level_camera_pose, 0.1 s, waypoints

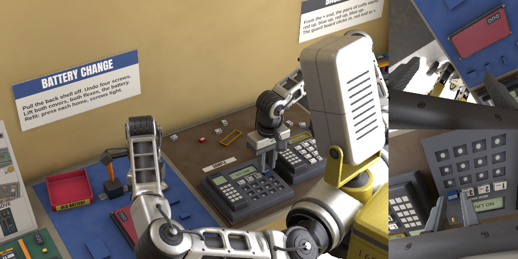R 185 1175 1388, 0 100 0, -87 0 -49, 25. L -127 1049 1116, 0 100 0, 23 0 97, 110. Base. Camera 1235, -1 60 80, 100 1 0
R546794597500600500413500451025 L468762529500600500523500597110 B500500500

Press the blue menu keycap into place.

R546794597500600500413500450000
